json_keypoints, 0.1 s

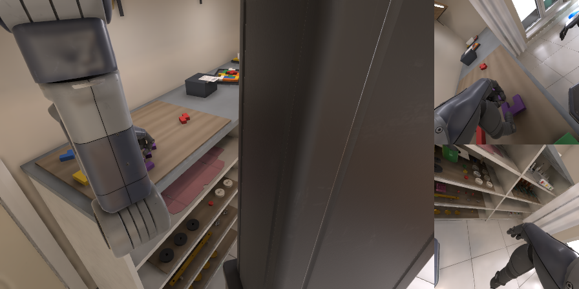R 220 -331 625, -1 0 -100, 100 1 -1, 96, tips 15 -12 123, 21 106 124, 4 106 125, -13 107 122, -28 104 102. L 371 226 906, 0 0 -100, -68 73 0, 17, tips 17 -25 106, 17 -69 108, 7 -44 74, -10 -40 66, -22 -39 60. Base. Camera -227 113 1327, 81 -16 -56, -22 -98 -4
{"right": {"points": [220.6, -331.0, 744.7, 162.0, -331.3, 625.0, 278.0, -330.5, 624.4], "thumb": [15.0, -12.1, 123.1], "index": [21.1, 105.7, 124.2], "middle": [4.0, 106.3, 125.3], "ring": [-12.5, 106.7, 121.6], "little": [-28.1, 104.4, 102.2]}, "left": {"points": [371.3, 226.0, 1025.7, 358.4, 239.5, 905.7, 383.7, 212.5, 905.7], "thumb": [17.1, -24.5, 106.4], "index": [17.4, -69.1, 107.6], "middle": [6.5, -43.9, 73.9], "ring": [-9.8, -40.1, 65.9], "little": [-21.5, -38.8, 59.7]}, "base": [0.0, 0.0, 0.000]}

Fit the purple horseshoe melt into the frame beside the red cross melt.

{"right": {"points": [220.7, -330.7, 744.8, 162.0, -331.1, 625.2, 277.9, -330.3, 624.5], "thumb": [14.9, -12.0, 123.1]}, "left": {"points": [370.0, 226.9, 1022.9, 357.1, 240.4, 902.9, 382.3, 213.3, 902.9], "index": [17.4, -69.2, 107.6], "middle": [6.5, -43.9, 74.0], "ring": [-9.8, -40.2, 65.7], "little": [-21.3, -38.8, 59.7]}, "base": [-0.1, 0.1, 0.000]}
